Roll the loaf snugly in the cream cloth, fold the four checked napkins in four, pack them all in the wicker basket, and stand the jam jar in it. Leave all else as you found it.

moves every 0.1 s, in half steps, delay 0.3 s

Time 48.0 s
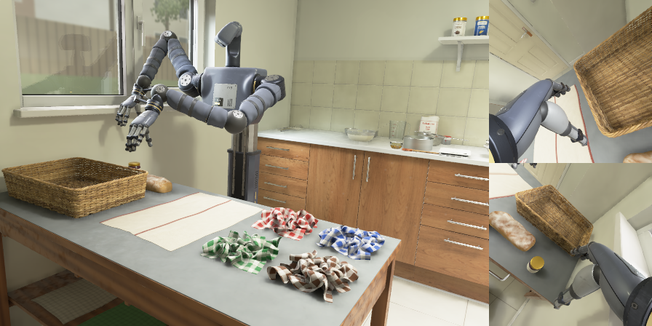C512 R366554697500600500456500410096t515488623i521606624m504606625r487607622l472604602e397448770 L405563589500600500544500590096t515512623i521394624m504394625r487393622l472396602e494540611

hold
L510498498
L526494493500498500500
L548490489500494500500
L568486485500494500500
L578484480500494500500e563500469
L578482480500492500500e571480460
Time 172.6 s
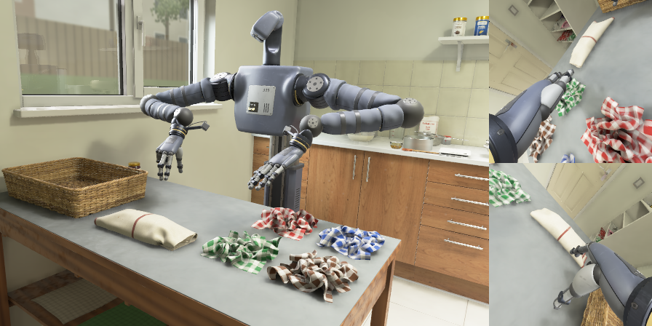C512 R440584569500600500466500406096t515488623i524605625m507607625r490540567l479539561e400530657 L531581524499600499586501550034t566405580i527361602m505350606r483362605l460379587e632520540

Lt468531499m500508501l507511472
Lt487512497r501501491
Lt494504499l501499496
hold
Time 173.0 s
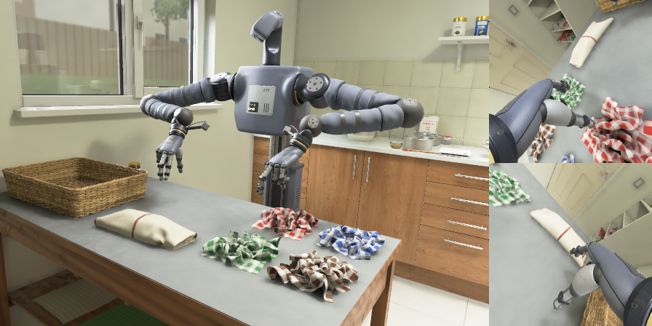C512 R440584569500600500466500406096t515488623i524605625m507607625r490540566l479539560e400530657 L531581524499600499586501550090t539493626i525388622m506388625r489458581l473459579e632520540

Ll501500498 B498500500
B488500500
B472500500
B459500500
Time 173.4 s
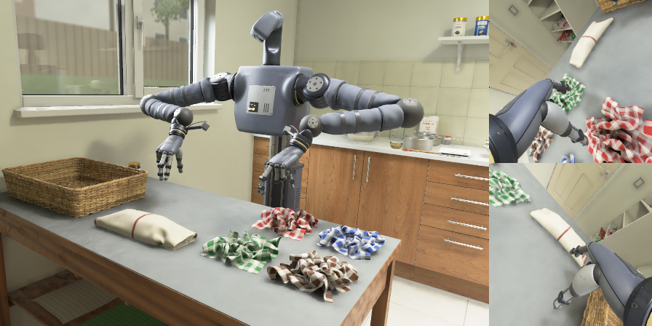C512 R440584569500600500466500406096t515488623i524605625m507607625r490540566l479539560e400530657 L531581524499600499586501550096t516512623i524394624m506393625r490460566l478461560e632520540

B453500500
B455500500
B465500500
B482500500
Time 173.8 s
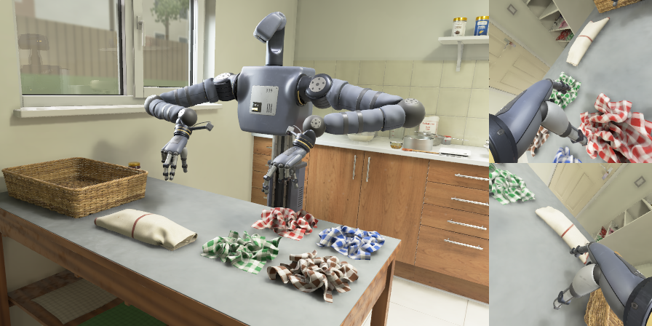C512 R446584577500600501466501406096t515488623i524605625m507607625r490540566l479539560e406530666 L536582532500600500586500550096t515512623i524394624m506393625r490460566l479461560e638520548

B496500505
B501500517
B501500533
R504496500 B500500547
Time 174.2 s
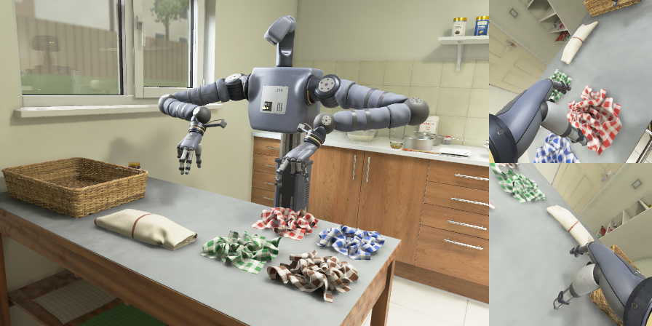C512 R455583591499600499466499406096t515488623i524605625m507607625r490540566l479539560e414530678 L546581546499600499586501550096t515512623i524394624m506393625r490460566l479461560e647520561

R508494502 L508498504 B500500558
L506500502500498500500 B500500566
R500502498500498500500 B500500571
B500500573
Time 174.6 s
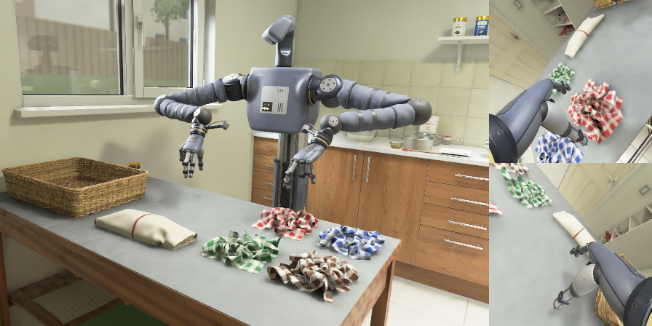C512 R461584581500600500474500403096t515488623i524605625m507607625r490540566l479539560e413530666 L555581545500600499582501558096t515512623i524394624m506393625r490460566l479461560e655520569

B500500570
B500500564
B500500555
B500500544
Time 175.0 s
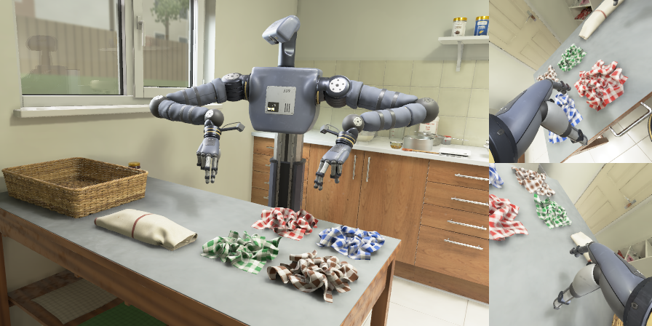C512 R479584565500600500496500400096t515488623i524605625m507607625r490540566l479539560e415530637 L579582549500600500567500574096t515512623i524394624m506393625r490460566l479461560e672520593

L496500498 B500500530
B500500515
R496500502500502500500
L498498500
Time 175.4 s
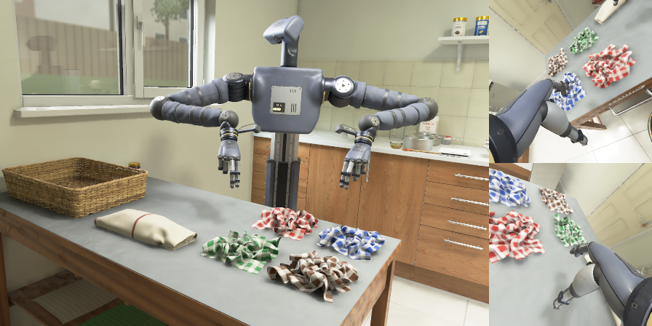C512 R497584554500600500513500401096t515488623i524605625m507607625r490540566l479539560e421530615 L598581556500600499554501584096t515512623i524394624m506393625r490460566l479461560e681520615

hold
hold
hold
hold
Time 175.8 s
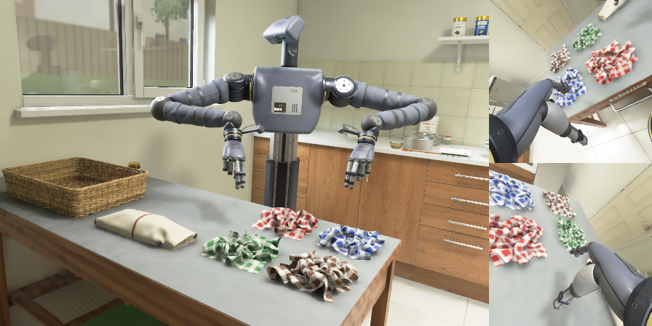C512 R499584553500600500514500401096t515488623i524605625m507607625r490540566l479539560e422530612 L601581557500600499552501586096t515512623i524394624m506393625r490460566l479461560e683520618

hold
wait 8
R506502504t500506502i500495501m500495500 L496502498500504500500t500492501i500508501m500505500
R512506506t500514502i500488501m500488500 L492506496500508500500t500484501i500517501m500512500
R518510510500498500500t500514501i500489500m500488500 L488510496500512500500t500485501i500515501m500512500
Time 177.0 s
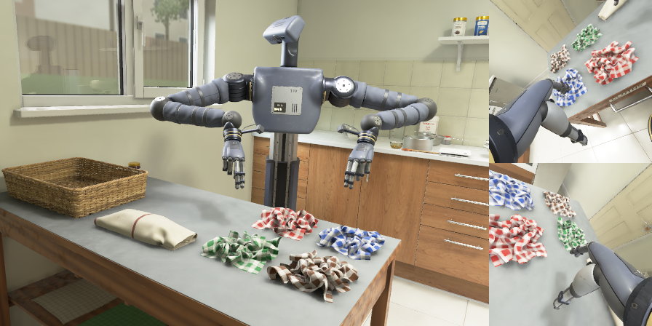C512 R499584553500600500514500401096t515488623i524605625m507607625r490540566l479539560e422530612 L600581557500600499552501586096t515512623i524394624m506393625r490460566l479461560e682520618

R522512514500496500500t500510500m500488500 L484512494500514500500t500488500i500513500m500512500
R524512515t500508499i500492499m500488500 L482512492500516500500t500487500i500513500m500512500
R524514513500498500500t500511500i500489500m500488500 L482512494500518500500t500486500i500512500m500512500
R524514513t500512500i500488500m500488500 L482514494500518500500t500487500i500512500m500512500
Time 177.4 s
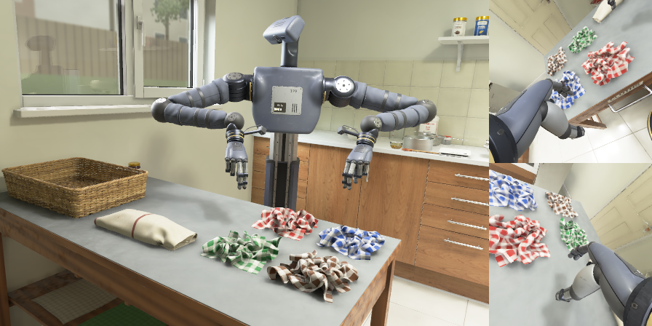C512 R502585555500600500515500401076t515502625i524592626m507595625r490540566l479539560e423531611 L599583556500600499557500582074t516496624i524410625m506405625r490460566l479461560e682522617

R524514515500496500500t500511500i500488500m500488500 L482514494500516500500t500490500i500512500m500512500
R524512513t500509500i500488500m500488500 L484512492500516500500t500491500i500511500m500512500
R524512513t500509500i500488500m500488500 L482512492500516500500t500492500i500505500m500512500
R524514515500498500500t500510500i500494500m500495500 L482514494500516500500t500497500i500503500m500505500
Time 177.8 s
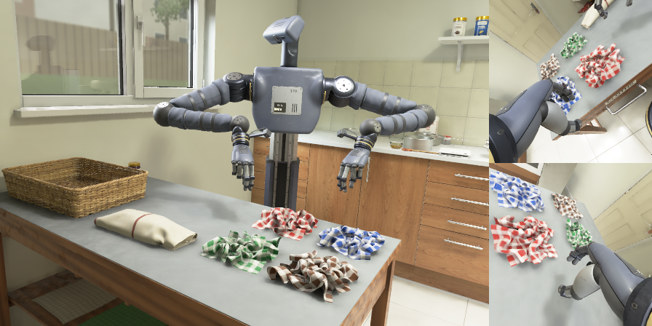C512 R508588558500600500517500401051t515514625i524580625m506580625r490540566l479539560e426535608 L595586555500600500568500574043t515481625i524426625m506421625r490460566l479461560e680527614

R526514515500496500500t500500499i500499500 L482514494500518502500i500501500
R526512513500496500500t500504499i500496499m500496499r500500499l500500499 L484512492500518502500t500494498i499504499m500502499l500499499
R524512515t500503500i500497500m500497500l500500499 L482512494500516500500t500498500i500501500m500503500
R522514514500498500500t500503500i500498500m500499500 L484514494500516500500t500495499i500502499m500503499
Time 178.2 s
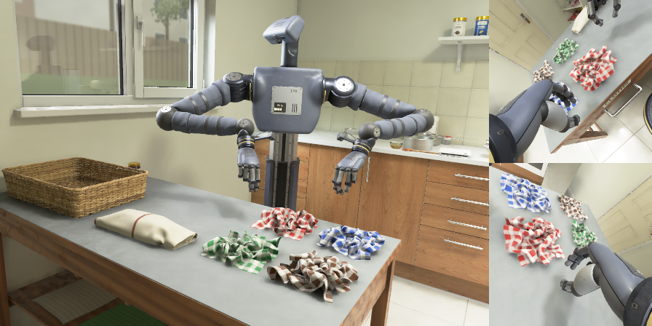C512 R513591561500600500519500402027t515525625i524568626m506568626r490540566l479539560e429538606 L591589553500600500576500565025t515473625i524434625m506432625r490460566l479461560e678531610

R524514513500496500500t500508498i499497499m500497499r500501498l500500499e516510488 L482512494500516500500t501490498i499504499m500505499r500500497l500500498
R524514513t500501500i500501500m499500500r500500501l500500501 L484512492500516500500t500502500i500498500m500500501r499500500l500500501
R526512515500498500500i500501500m500501500r500500501 L482514492500516500500i500497501m500499501r500500501
R524512515500498500500m500501501 L482514494500518500500l500500501
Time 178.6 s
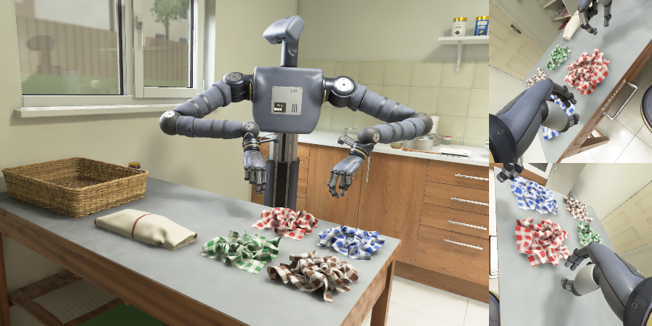C512 R518594564500600500521500402023t515527624i524565625m506565625r490540565l479539559e433542605 L587592552500600500584500555018t515469624i524437625m506435625r490460566l479461559e675534607

R524514515500496498500 L482512494500518500500
R524514513 L484512494500516500500
R526512513500498500500 L484512492500516500500
R524512513502498500500 L482514492500516500500
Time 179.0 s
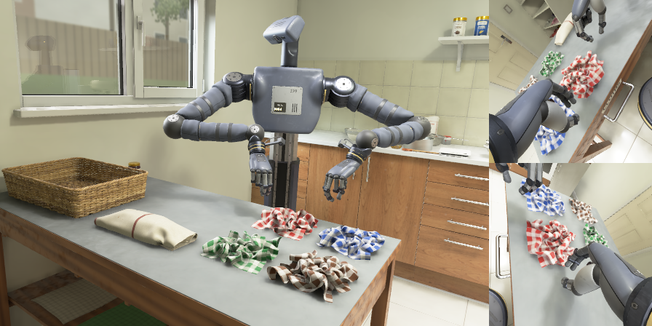C512 R524597567500600500523500403022t515528624i523565625m506565625r490540566l478539560e437546602 L583594550500600500590500543022t515471624i523435625m506435625r490460566l479461560e672538604

R524514513500496500500 L484514494500516500500
R518512512 L486510496500514500500
R514508510500498500500 L490506496500510500500
hold
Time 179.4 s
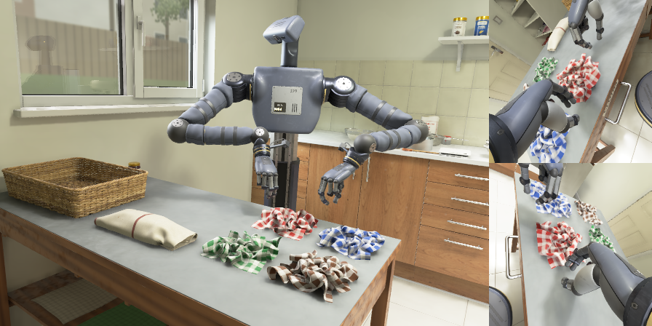C512 R529599570500600500525500403022t515528624i523565625m506565626r490540566l478539560e441549601 L580597549500600500594500534022t515472624i523435625m506435625r490460566l479461559e668541600

hold
hold
hold
R502506498 L498510502500498500500
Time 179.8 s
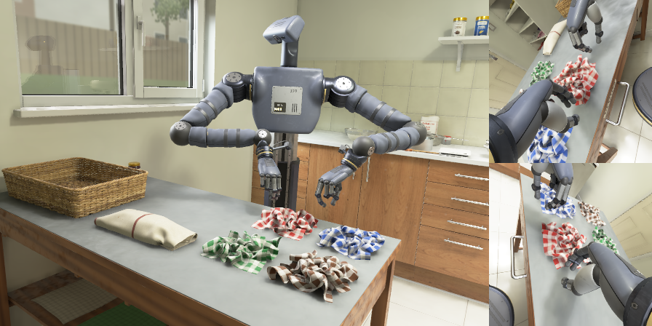C512 R532601571500600500527500404022t515528624i523565625m506565626r490540566l478539560e444552600 L578599548500600500597500526022t515472624i523435625m506435625r490460566l479461559e666542598

R504516494500498500500 L494520502500496500500
R508526490500494500500 L490530504500494500500
R510532486500494500500e506502494 L486538504500494500500
R510534486500494500500 L484544506500492500500
R508532486500494500500 L486542504498492500500
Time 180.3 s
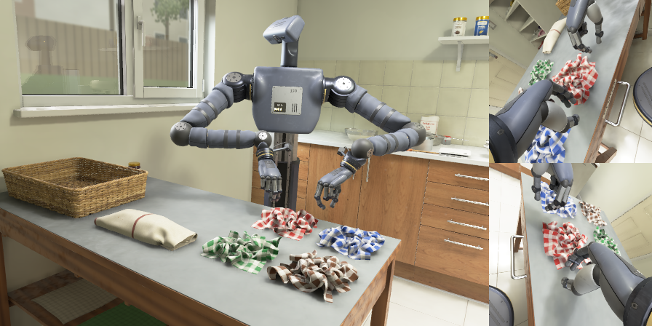C512 R532603571500600500527500404022t515528624i523565625m506565626r490540566l478539560e444552601 L577601548500600500596500528022t515472624i523435625m506435625r490460566l479461559e666543598

R508528486 L488536504498494500500
R508524486500496500500 L488528502500496500500
R508516486 L488518500
R506512486 L490512496500498500500
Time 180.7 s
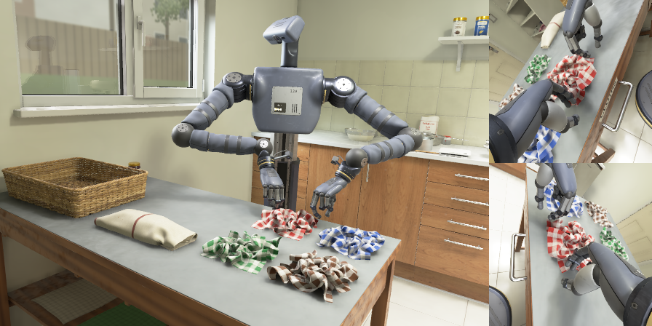C512 R534611567500600500532500405022t515528624i523565625m506565626r490540566l478539560e446553600 L574610549500600500594500533022t515472624i523435625m506435625r490460566l479461559e663548599

R504508488 L492508496
R502508490 L492508498
R502506494 L494508498
R502506498 L496506498
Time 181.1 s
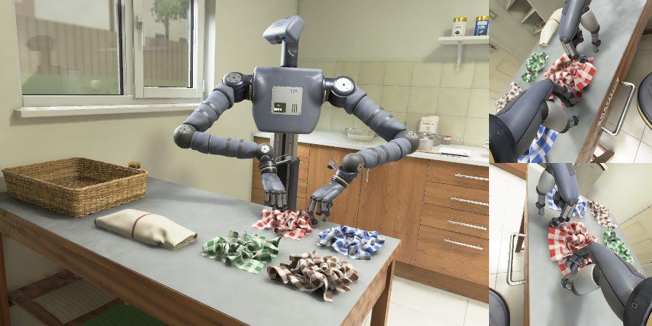C512 R536614564500600500533501406022t515528624i523565625m506565626r490540566l478539560e447554599 L572614549500600500594500535022t515472624i523435625m506435625r490460566l479461559e661551598

R502506498 L500506500
L500506500
R500504500m500501500 Lm500499500
Rm500502500 Li501497501
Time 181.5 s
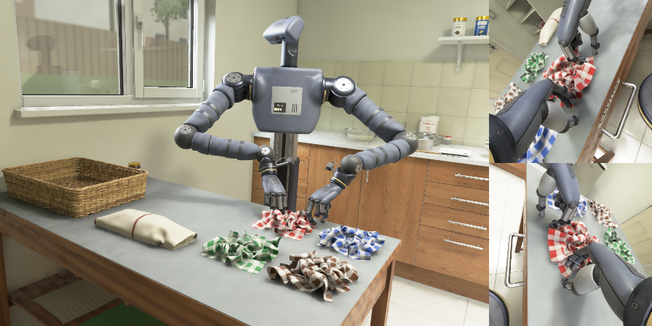C512 R536615563500600500533500406021t515528624i523565625m506565625r490540566l478539560e448555599 L570615549500600500594500535021t515472624i523436625m506435625r490460566l479461559e659553598

Li501496501
Ri501501501
Lm500498501
Rt500504500i500498500m500497500 Lt500497500i500501501m500503500
Rt500505500i500496500m500496500 Lt500496501i500502501m500504501
Ri500496500m500496500 Li500503500m500504500
Rt500504500i500495500m500496500 Lt500496500i500505500m500505500
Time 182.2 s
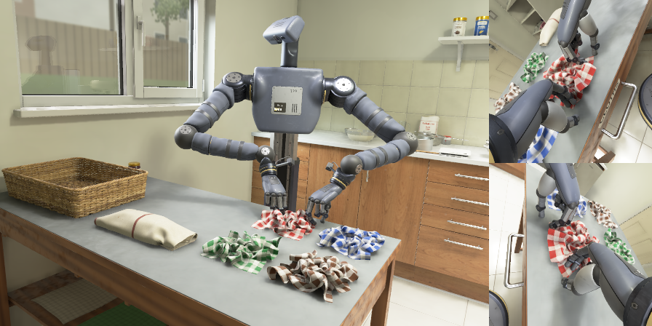C512 R536615563500600500533500406021t515528624i524564625m506566625r490540566l478539560e448555599 L570615549500600500594501535021t515472624i524437625m506435625r490460566l479461559e659553598

Rt500504500i500494500m500496500 Lt500494500i500505500m500505500
Ri500499500m500495500 Lt500494500i500499500m500505500
Rt499504500m500495500 Lt500495500i500498500m500505500
Rt499504500m500495500 Lt500494500m500505500
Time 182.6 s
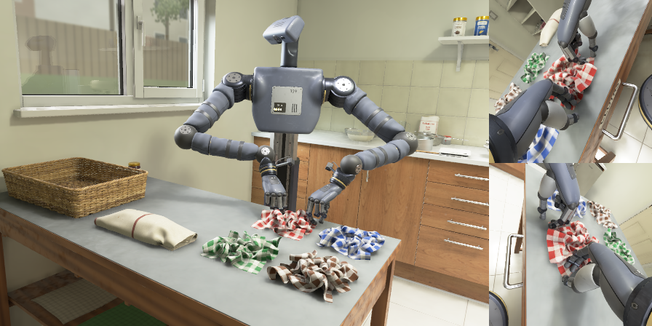C512 R536615563500600500533500406012t516534624i524562626m506560625r490540566l478539560e448555599 L570615549499600500594501535012t515467625i524440626m506441625r490460566l479461559e659553598

Rt500504500m500495500 Lt500494500i500499500m500505500
Rt500504500m500495500 Lt499494499m500506499
Rt500504500m500495500 Lt499494499m500506499
Rt500505500m500495500 Lm500506499
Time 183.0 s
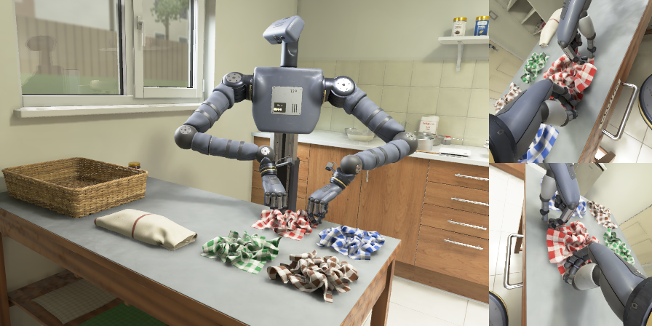C512 R536615563500600499533500406004t515539624i524562626m506554625r490540566l478539560e448555599 L570615549499600500594501535002t515460625i524440625m506446626r490460566l479461559e659553598

Rt500505500 Lm500501499
Rt500505499 Lt501491496i500504499m499506497r500500499
Rt501508497i499494499m499495498l500500499 Lt502478490i498510497m498512493r500500497l500500498
Rt502522490i498487496m499488493r500500497l501500497 Lt504467481i497516494m498519489l501500497
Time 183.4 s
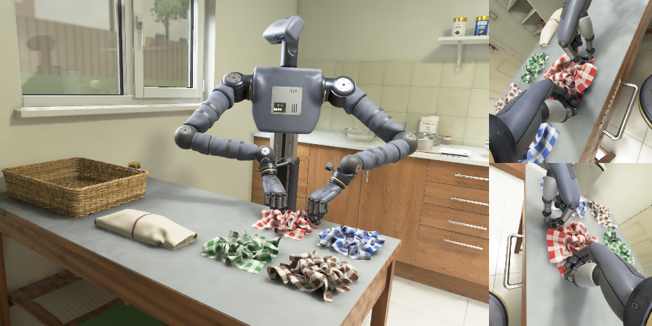C512 R536615563500600500533500406000t515542625i524562626m506550626r490540566l478539560e448555599 L570615548499600499594501535000t515457625i523440625m507449626r490460566l479461559e659553598

Rt504534480i497482492m498482488 Lt504467480i497515493m499519488r500500497
Rt504533479i497484492m499482488r500500497l501501497 Lt504471482m500512492r500500497l501499498
Rt504528482m499490494r500500497l501500497 Lt505474483m499507495r500500497l500500498
Rt504525484m499493496r500500497l500500498 Li498517493m499507496r500500497l500500498
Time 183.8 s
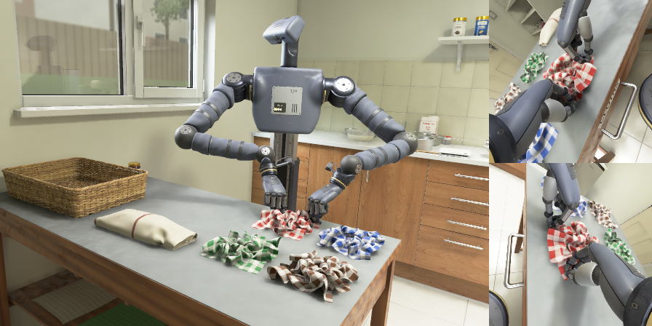C512 R536615563500600500533500406000t517548623i523557625m505547625r490540565l479539559e448555599 L570616549500600500594501535000t516449622i523443624m504456622r490460564l479461558e659553598

Rr500500497l500500498 Lr500500497l500500498
Rm499493495r500500497l500500498 Ll500499498
Rl500501498 Li496516493r500499498l500499498
Rr500501498l500501498 Ll500499498
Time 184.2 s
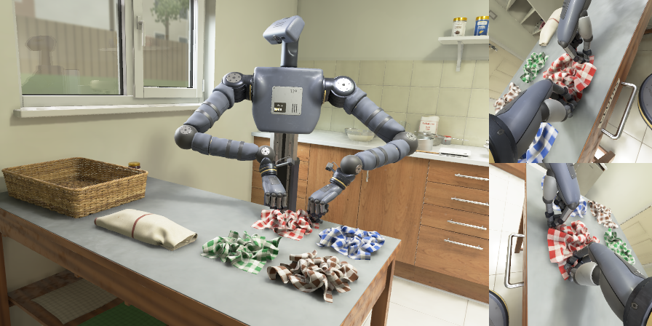C512 R536616563500600500533500406000t516555620i523558625m505538620r491540561l479540555e448555599 L570616549500600500594500535000t516446621i524442624m505460620r491460560l479460555e659553598

R498500500 L502502502r499499499
R498496500t504524484i497483493m499494495 L502498500t504476484m499507495
R500494500t503512492i498490496m500502500r499500501l500500501 L502494500t502488492i498509496m500499499r500500501l500500501
R500492500t500488501i500502499m501517504r500498503l500499504 L502492500500500498500t500512502i499497500m501487503r500500502l500501503
R500494502502500500500t500476504i501511500m501526505r500500505l501498505 L504492502t500524504i500489501m501475505r500501506l501502507
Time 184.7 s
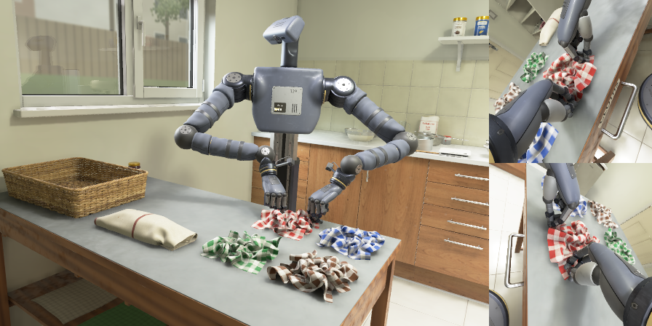C512 R536616563500600500533500406000t516555620i523558625m505538620r491541558l479541552e448555599 L570616549500600500594500535000t516445620i524442624m505460620r490459557l478459552e659553598

Rt499470505i500511501r500500505l500499506 L506492502502500498500t499529504i501489501m501477505
R498498502502500502500m501517504 L506494502502500498500i500492501m500483504
R498498502502500502500m500510501r500500502l500500502 L504494502500500498500t499512501m500490501r500500502l500500502
R500498502502500500500i500501500r500500502 L504494502500500496500m500494501r500500502
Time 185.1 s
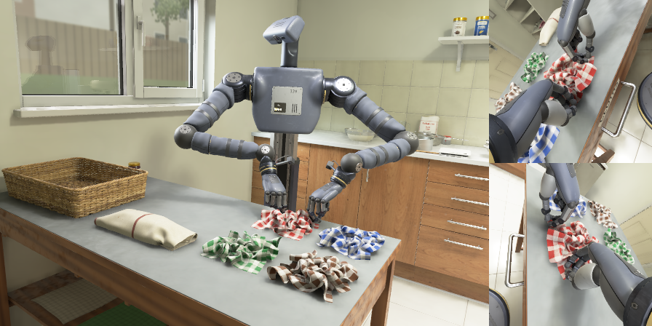C512 R536614563500600501533501406004t517541622i524565624m506556623r490540562l479539556e448554599 L571614549501600500594499535005t517460623i524435625m506444623r490460562l479461557e660552598

R500498502502500500500 L504494502502502496500r500500502
R498498502504500500500 L506494502
R498498502r500500501 L506496502502500498500
R500498502502500502500 L506494502
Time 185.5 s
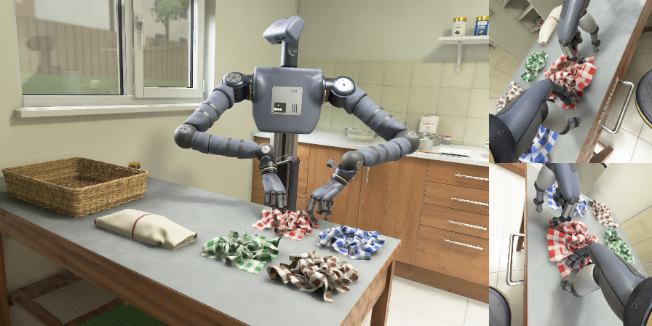C512 R536614564499600503533503406031t515524624i523570625m506570625r490540565l478539559e448554598 L572613549503600501594497535032t515477624i524430626m506430625r490460565l479461560e660551598

R500498504502500502500 L504494502500500496500
L506494500
R498498502502500502500 L504494502502500498500
R498498502504500502500 L504496502502500498500
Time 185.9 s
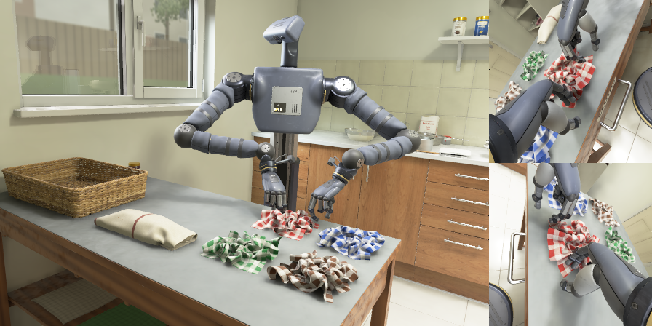C512 R536613564498600505533505406032t515523625i523570625m506570625r490540566l479539559e448554598 L574612550505600502594495535032t515477624i524430626m506430625r490460566l479461560e661550597

L504498500
R500500502 L502498500
Re500496496
hold
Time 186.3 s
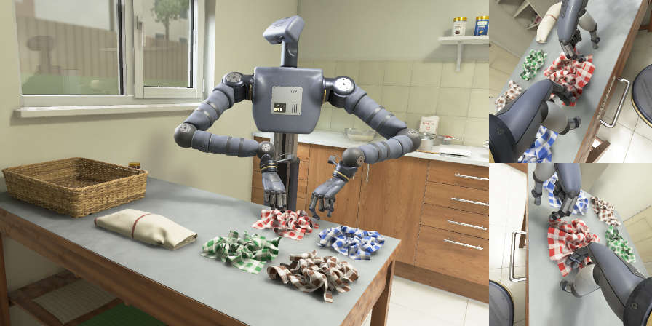C512 R535613565497600507533507406032t515523625i523570625m506570625r490540566l479539559e448553597 L575611550507600502594493535032t515477624i524430626m506430625r490460566l479461560e661549597

hold
R502502496
R502502494500496500500
R504504490500494498500
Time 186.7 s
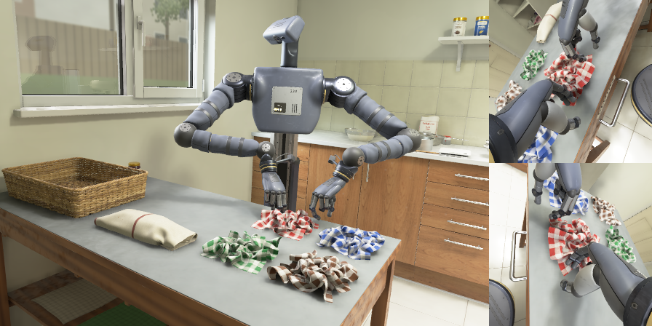C512 R535613565497600507533507406032t515523625i523570625m506570625r490540566l479539559e448553597 L575610550507600502594493534032t515477624i524430626m506430625r490460566l479461560e661549597

R504506488500492498500
R504508488500492500500
R504508490
R502508494500498500500
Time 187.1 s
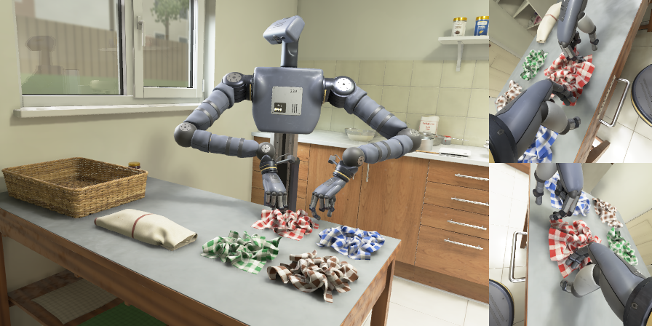C512 R536614564498600507536507407032t515523625i523570625m506570625r490540566l479539559e448552597 L575610550507600502594493534032t515477624i524430626m506430625r490460566l479461560e661549597

R500508496
R500508498
R500510498i501503501
Ri501504501m501501501
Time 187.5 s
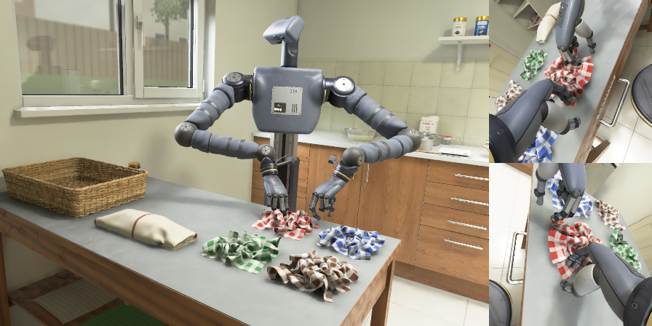C512 R537615562498600507539507408031t515523625i523568625m506570625r490540566l479539559e449552596 L575610550507600502594493534032t515477624i524430626m506430625r490460566l479461560e661549597

Ri501506501
Ri501507502
Ri501508502m500503502
Rt500505500i501501502m500498502
Rt500506500i500498501m500496501
Rt500506500i500496500m500495500
Rt500503500i500499500m500497500
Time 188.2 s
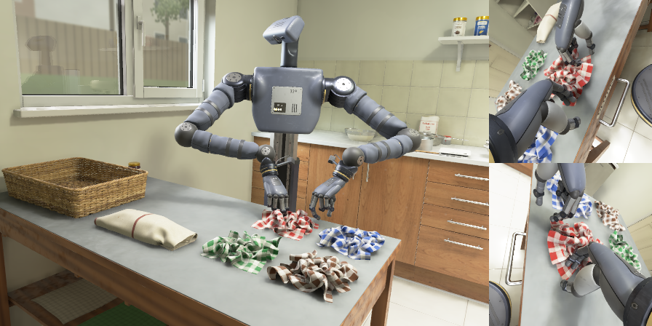C512 R537615561498600506539506408029t515523625i523566625m506569625r490540566l479539559e449552596 L575610550507600502594493534032t515477624i524430626m506430625r490460566l479461560e661549597

Rt501509498i500496499m500495499r500500499 L500500500
Rt500502500i500499500m500497500r499500500
Rt500507498i500497499m500496499r500500499
Rt501515495i499493498m500492497r500500497l501500498
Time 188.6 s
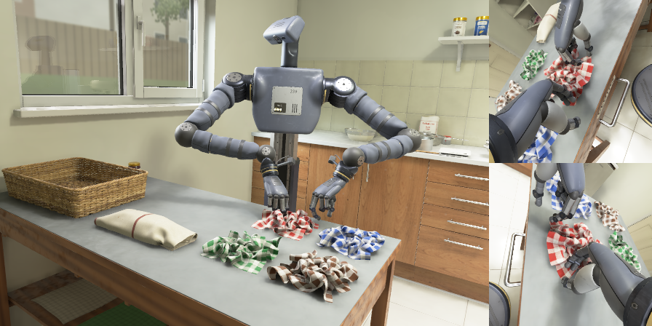C512 R537615560498600505539506408019t515530625i523563625m506565625r490540566l479539559e449552596 L575610550507600502594493535032t515477624i524430626m506430625r490460566l479461560e661549597

Rt500502499i500499500m500498499r500501500l501500500
Rt500505498i499496499m500497499r500501499l500501499
Rt499489503i501502501m500503502r500500502l500500501
Rt499491503i501503501l500500501
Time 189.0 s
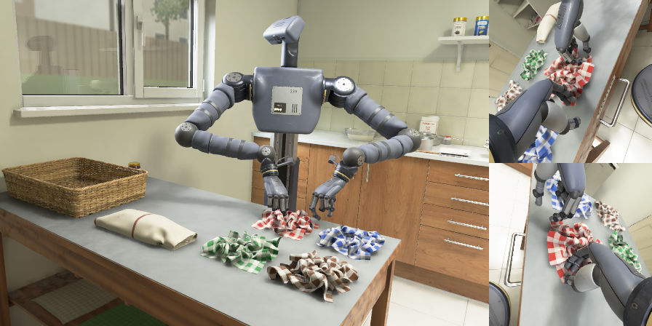C512 R537616560498600506539506408002t516542621i523560624m506559623r490540564l479539558e449552596 L575610550507600502594493535032t515477624i524430626m506430625r490460566l479461560e661549597

hold
Ri501503502
Rm500501501
Rt500506500i500497501m500496501
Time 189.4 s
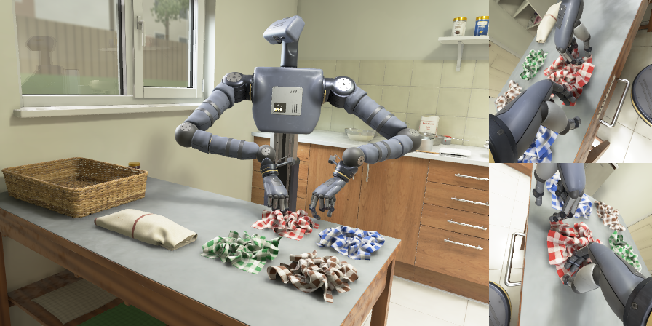C512 R537615561498600506539506408012t515533624i524561625m506561625r490540566l479539559e449552596 L575610550507600502594493534032t515477624i524430626m506430625r490460566l479461560e661549597

Rt500506500i500495500
Rt500506500i500494500m500494500
Rt500505500i500493500m500494500
Rt500505500i500499499m500494499
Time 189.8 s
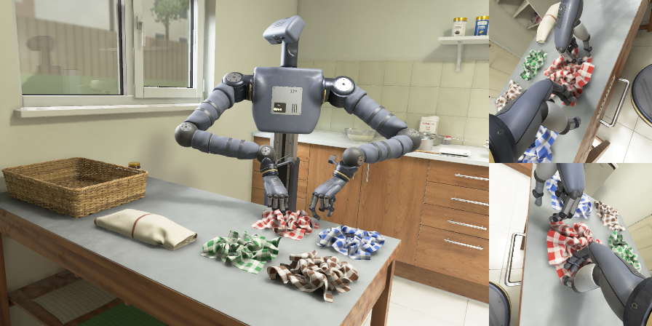C512 R537615561498600506539506408010t515535625i524560626m506560626r490540566l479539559e449552596 L575610550507600502594493534032t515477624i524430626m506430625r490460566l479461560e661549597

Rt500505500m500494500
Rt500506500m500494500
Rm500494500
Rt500505499i500498500m500497499
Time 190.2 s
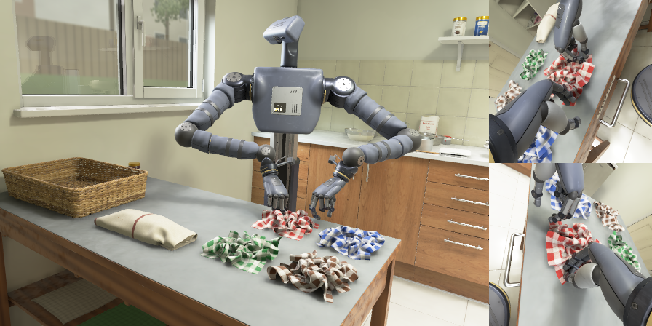C512 R537615560498600505539506408000t515541625i524558626m506553625r490540566l479539559e449552596 L575610550507600502594493534032t515477624i524430626m506430625r490460566l479461560e661549597

Rt501514494i499493498m499492496r500500499l500500499
Rt503530487i497485495m498484491r500500497l500500497
Rt505540478i496480491m497478487l501500497
Rm497478487r500500497
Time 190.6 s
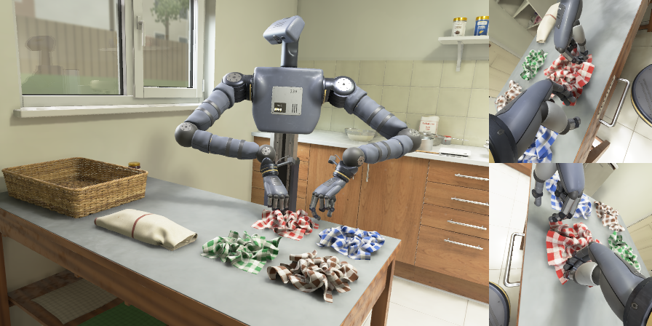C512 R537615560498600506539506408000t515543625i524557625m507551626r490540566l479539559e449552596 L575610550507600502594493534032t515477624i524430626m506430625r490460566l479461560e661549597

Rr500500497l501501498
Rt505536479i498480491r500500497l500500498
Rr500500497l500500498
Rr500500497l500500498
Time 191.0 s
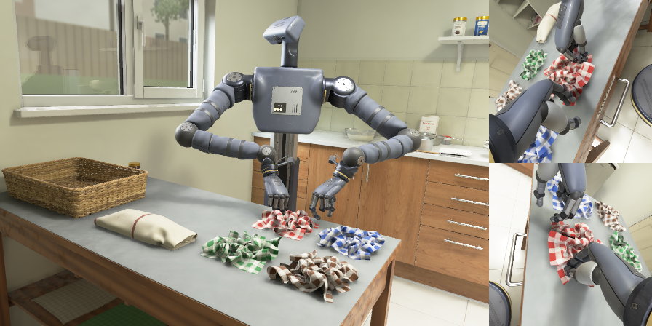C512 R538615561498600506540506408000t516548624i521555625m506546625r490540562l479539556e449552596 L575610550507600502594493535032t515477624i524430626m506430625r490460566l479461560e661549597

Rl500501498
Rt504535479r500501498l500501498
Rt504531481m498489493l500501498
R500504506t504529482
